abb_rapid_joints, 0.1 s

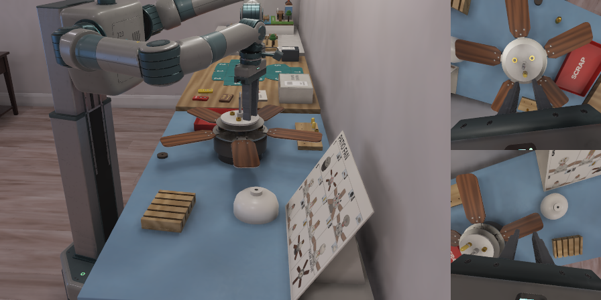R joints 93 27 -86 99 -87 94 81, 605 -98 258, 0 1 -100, -16 -99 -1, 35. L joints 111 35 -107 115 -77 79 -61, 535 144 270, 1 0 -100, -68 74 0, 34. Torso joints 714. Base. Camera 994 -1384 771, -31 85 -43, 94 34 -1
T_ROB_R: MoveAbsJ [93.0,27.4,-86.5,99.1,-86.8,94.1,81.3], vmax, fine, tool0;
T_ROB_R: g_MoveTo 35.3;
T_ROB_L: MoveAbsJ [110.6,34.7,-107.2,115.2,-77.4,78.5,-60.9], vmax, fine, tool0;
T_ROB_L: g_MoveTo 34.4;
Set_torso [713.9];
Set_base [0.0,0.0,0.0];

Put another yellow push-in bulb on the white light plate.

T_ROB_R: MoveAbsJ [93.0,27.3,-86.5,99.0,-86.7,94.1,81.2], vmax, fine, tool0;
T_ROB_L: MoveAbsJ [111.4,38.5,-108.3,111.1,-78.7,80.6,-67.9], vmax, fine, tool0;
Set_torso [712.9];
Set_base [0.0,0.1,0.0];
